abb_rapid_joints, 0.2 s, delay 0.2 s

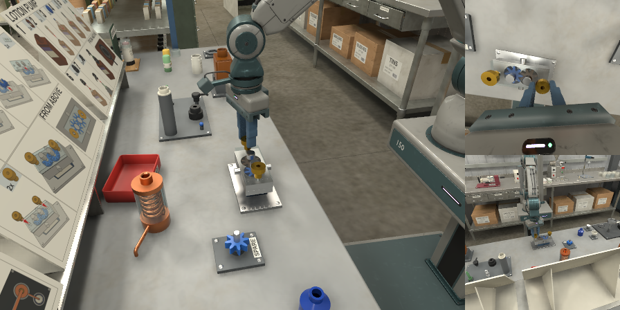R joints 0 32 -5 98 3 51 156, 583 -31 899, -1 0 -100, 31 -95 0, 29. Torso joints 462. Base. Camera 681 594 1296, -8 -81 -57, -99 13 -4
MoveAbsJ [-0.3,31.6,-4.9,98.1,3.0,50.7,156.1], vmax, fine, tool0;
g_MoveTo 29.0;
Set_torso [461.8];
Set_base [0.0,0.0,0.0];

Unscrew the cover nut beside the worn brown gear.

MoveAbsJ [6.3,31.4,3.9,98.5,-3.2,50.3,119.6], vmax, fine, tool0;
g_MoveTo 0.3;
